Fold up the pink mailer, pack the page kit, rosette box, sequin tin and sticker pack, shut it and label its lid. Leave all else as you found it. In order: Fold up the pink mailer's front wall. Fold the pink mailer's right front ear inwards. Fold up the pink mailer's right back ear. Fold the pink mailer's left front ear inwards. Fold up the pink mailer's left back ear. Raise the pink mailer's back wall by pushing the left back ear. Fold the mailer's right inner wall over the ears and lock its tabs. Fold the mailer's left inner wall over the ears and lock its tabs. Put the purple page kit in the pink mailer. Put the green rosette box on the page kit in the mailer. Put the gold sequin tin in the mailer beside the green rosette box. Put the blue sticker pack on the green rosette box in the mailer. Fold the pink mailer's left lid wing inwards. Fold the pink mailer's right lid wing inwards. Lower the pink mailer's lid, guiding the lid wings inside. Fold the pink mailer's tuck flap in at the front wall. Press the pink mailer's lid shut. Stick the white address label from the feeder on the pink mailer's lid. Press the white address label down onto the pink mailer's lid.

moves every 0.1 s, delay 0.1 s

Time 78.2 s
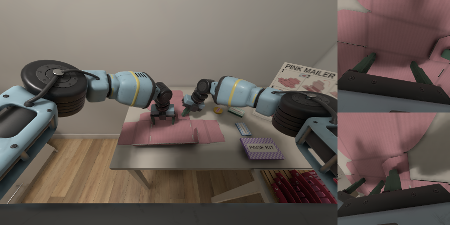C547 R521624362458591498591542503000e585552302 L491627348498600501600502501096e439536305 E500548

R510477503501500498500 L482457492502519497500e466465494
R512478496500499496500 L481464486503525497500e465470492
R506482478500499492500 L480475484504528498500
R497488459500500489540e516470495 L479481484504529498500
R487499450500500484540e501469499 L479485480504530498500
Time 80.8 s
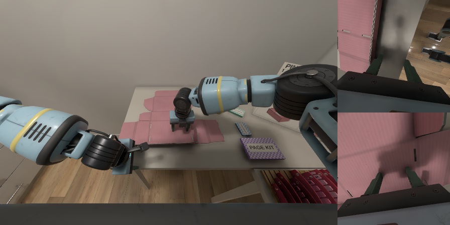C547 R515626338500600501600500503064e576537305 L465621297513596526504525403058e390532290 E500548

hold
R500517499 L496502513504500501500
L493503525507500501500e491510495
L497498531505500501500e493510496
L504492531502500500500
L514490528
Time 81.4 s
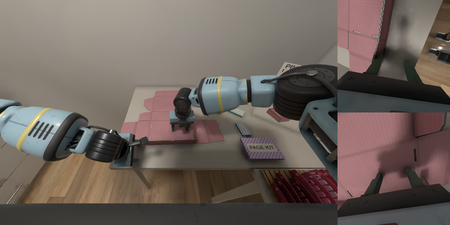C546 R516626338500600501600500503064e577537305 L463621306512594532504532405058e388535289 E500548

L522490524501500500494
L526493518
L527496511500500500487
L526499506
L523502502500500499484e523500511
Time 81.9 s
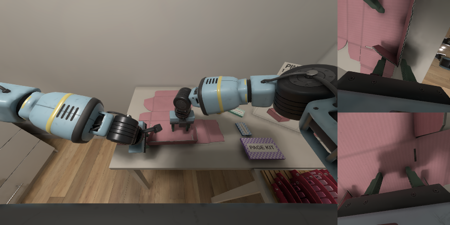C546 R515626338500600501600500503064e576537305 L475617315512594532504532405039e398533295 E500548

L522505497e520504509
L520508493500501499488e519507508
L513506495
L504504499499500500500
hold
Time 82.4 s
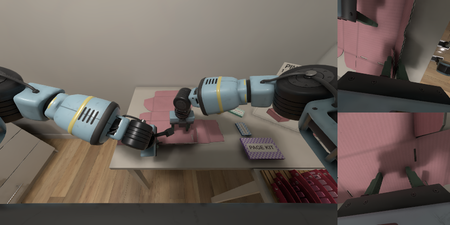C546 R515626338500600501600500503064e576538305 L484620313512594533504533406014e408535300 E500548

L499500502500500500518
L497499504
L493498507500500500531
L486497508
L479497507499500500514
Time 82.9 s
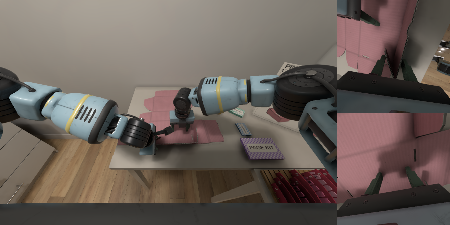C546 R515626338500600501600500503064e576538305 L482619315512594533504533406045e407534300 E500548

L473499503
L469501500499499500460
L466505501497495501460
L467507507493490501460e481496488
L473506527486481502460e496494497
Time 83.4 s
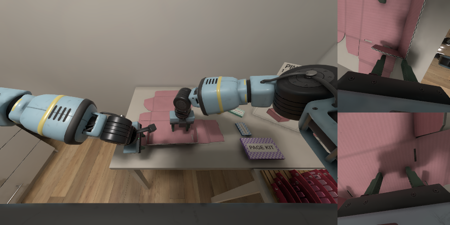C546 R516626338500600501600500503064e576538305 L467619315510595530508529405036e394533293 E500548

L479503547480473502471e512498507
L484502554479469502500e521504513
L486503551482467501500e523509514
L487503546489463500500e520509511
L489504542495459499500e517509509
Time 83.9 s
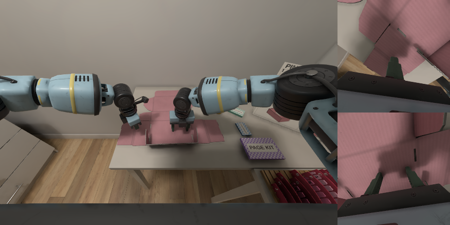C547 R515626338500600501600500503064e576537305 L457620338500600501557501418000e399534296 E500548

L489505541499456500500e517507508
L489507540500456500500
L492510534500457500500
L494515526500458500500
L496517515500471500500
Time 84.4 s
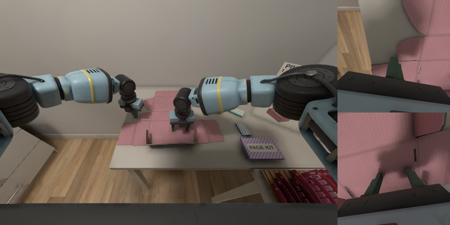C547 R515626338500600501600500503064e576538305 L452623357500600499599500484000e408539300 E500548

L498515506501487500500e505505502
L500510502
hold
L500503502500500500500
hold
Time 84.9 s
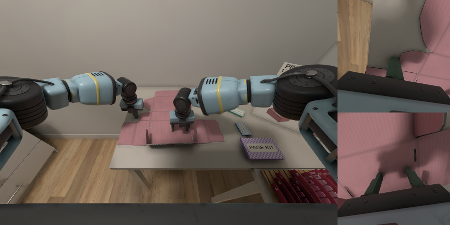C546 R515626338500600501600500503064e576538305 L451627359499600500600501504000e411542302 E500548

hold
L502503502
L505502501
L508502501
L508502501
L507502502
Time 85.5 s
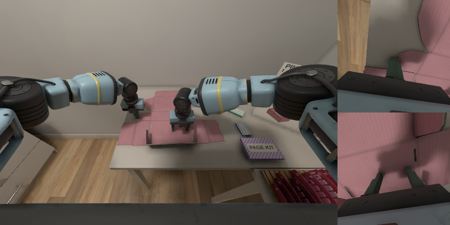C546 R515626338500600501600500503064e576538305 L452627359499600500600501504000e412542302 E500548

R500517499
hold
hold
L507500502500501495500
L508497502500501492500
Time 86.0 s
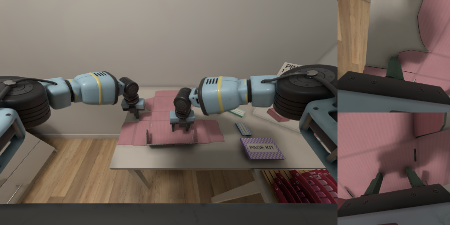C546 R516626338500600501600500503064e577538305 L453627359498600500600502504000e413542302 E500548

L508494502500501486500
L508491502501500480500
L509489501501500477500
L512486502501502477500
L518482502503511484500e489502494
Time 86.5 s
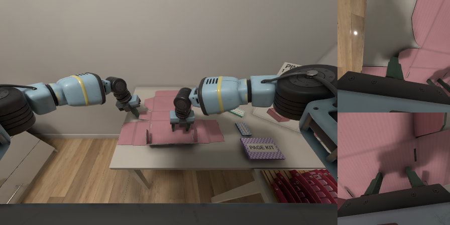C546 R516626338500600501600500503064e577538305 L454623359527596501596473505000e403545298 E500548

L524479502507520494500
L532483501512531501500
L537493501515540505500
L540504500515546507500e531500513
L539516498513547509500e536504513
